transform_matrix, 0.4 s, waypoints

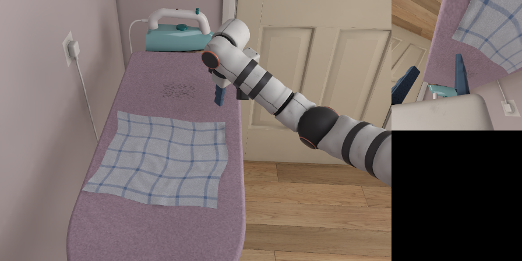R 402 -598 960, 7 -23 -97, 71 70 -11, 96. Camera 418 246 1562, 4 -76 -64, -100 -6 0
matrix: -0.704 0.706 0.075 0.402 0.677 0.699 -0.232 -0.598 -0.216 -0.112 -0.970 0.960; gripper: 0.096

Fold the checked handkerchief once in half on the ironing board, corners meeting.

matrix: -0.735 0.672 0.093 0.401 0.666 0.740 -0.090 -0.580 -0.129 -0.004 -0.992 0.956
